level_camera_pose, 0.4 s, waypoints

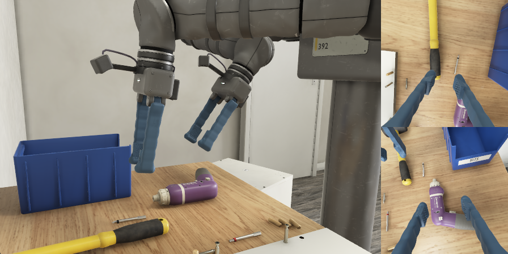R 21 155 693, -53 82 -22, -38 0 93, 66. L -86 157 525, -14 99 -6, -38 0 93, 37. Camera 1052, 0 18 98, 100 -1 0
R505539423447582478462500593066 L479539381486599494462500593037

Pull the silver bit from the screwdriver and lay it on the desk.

done
